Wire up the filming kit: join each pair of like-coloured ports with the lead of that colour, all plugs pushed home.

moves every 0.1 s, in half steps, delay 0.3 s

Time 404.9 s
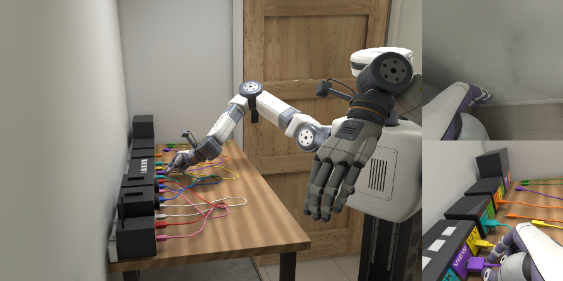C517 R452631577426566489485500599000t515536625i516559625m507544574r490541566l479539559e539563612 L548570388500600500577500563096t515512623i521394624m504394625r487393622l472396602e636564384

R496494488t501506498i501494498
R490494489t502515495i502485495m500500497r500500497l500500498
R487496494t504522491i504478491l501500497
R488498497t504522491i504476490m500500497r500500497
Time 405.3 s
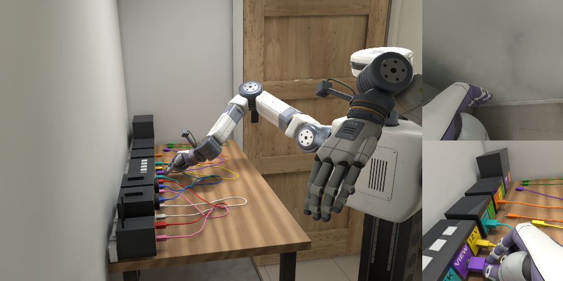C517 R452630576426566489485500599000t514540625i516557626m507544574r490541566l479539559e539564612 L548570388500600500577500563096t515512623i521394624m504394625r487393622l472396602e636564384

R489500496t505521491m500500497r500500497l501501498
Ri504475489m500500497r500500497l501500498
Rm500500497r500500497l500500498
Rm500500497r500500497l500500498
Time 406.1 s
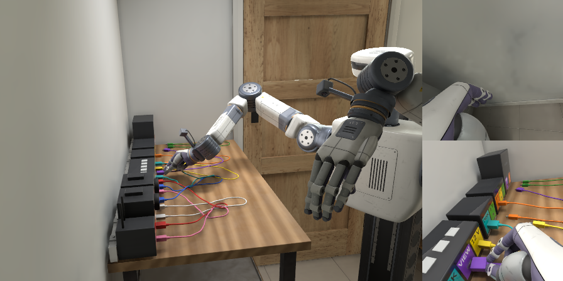C517 R451630576426566489486500599000t512544624i517559627m507544567r490540560l479540554e538565612 L548570388500600500577500563096t515512623i521394624m504394625r487393622l472396602e636564384

R479502488m500501498r499501498
R478500487499496502500
R478500487
R478502487
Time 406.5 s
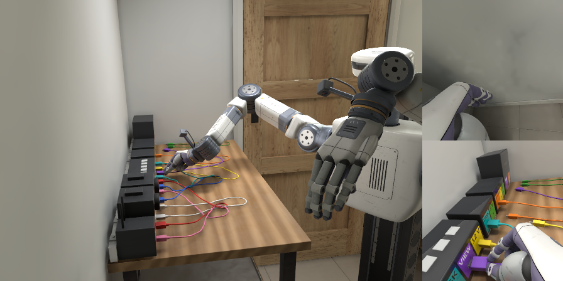C517 R451630576426567490487500599000t511544623i516560627m507544564r491541557l479541552e537567612 L548570388500600500577500563096t515512623i521394624m504394625r487393622l472396602e636564384

R483502490
R492502493
R499502495
hold
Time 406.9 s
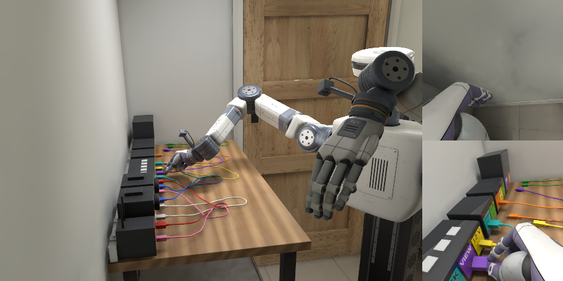C517 R451630575426567490487500599000t511545623i515561627m507545563r490542556l478541551e537567612 L548570388500600500577500563096t515512623i521394624m504394625r487393622l472396602e636564384

hold
R494502494
hold
Rt505518492r500501500l500501500
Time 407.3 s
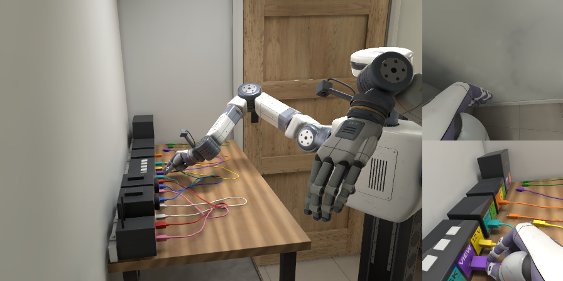C517 R451630575426566489486500599000t512545623i516560627m507545563r490542556l478541551e537565612 L548570388500600500577500564096t515512623i521394624m504394625r487393622l472396602e636564384

Rt504510495i502481492m500500502r500500501l500500501
Rt503494500i500496497m500497505r500499506l500499503
R496502495t503483501i499507499m500499509r500497506l500499505
Rt503482501i500509499r500499507l500499504
Rt502482501i499511500m499500505
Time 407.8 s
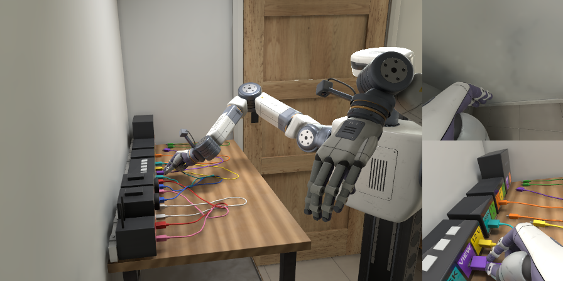C517 R451630575426566489486500599000t512544624i516560627m507545563r490542556l478542551e538565612 L548570388500600500577500563096t515512623i521394624m504394625r487393622l472396602e636564384

Rt501492500i500507500m499500502r500501503l500500502
Rt500499500m500500502r500500502
Ri500502500
Ri499500500m500500501l501500501
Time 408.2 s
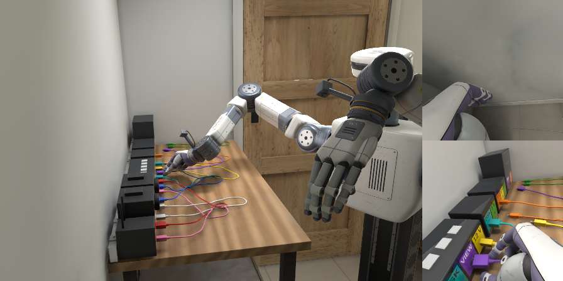C517 R451630575426566489485500599014t515526624i515567625m507544572r490540564l478540556e537565612 L548570387500600500577500564096t515512623i521394624m504394625r487393622l472396602e636564384

hold
R502500501i500498500
Rl500499501
R504500505i500497500
